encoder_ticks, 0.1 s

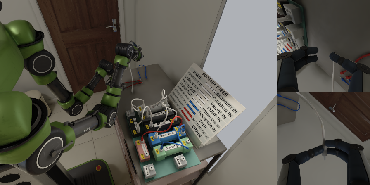R joints -44 46 90 -12 -84 -50, 618 340 1252, 42 88 -22, -57 45 69, 3, tips 0 -9 125, 12 10 131, -12 12 132. L joints 28 4 116 4 -100 -101, 514 337 928, 42 -54 -73, 0 80 -60, 26, tips 0 22 129, 12 -21 131, -12 -21 131. Torso joints 627. Base. Camera 250 -514 1757, 30 65 -70, 91 -41 1
1542,2567,3070,1912,1090,1477,3,0,-9,125,12,10,131,-12,12,132,2366,2094,3362,2090,915,897,26,0,22,129,12,-21,131,-12,-21,131,627,0,0,2048

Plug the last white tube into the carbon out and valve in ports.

1542,2567,3070,1912,1090,1477,0,0,9,110,12,-8,118,-12,-9,117,2329,2099,3325,2058,881,1088,26,0,22,129,12,-21,131,-12,-21,131,628,0,0,2048
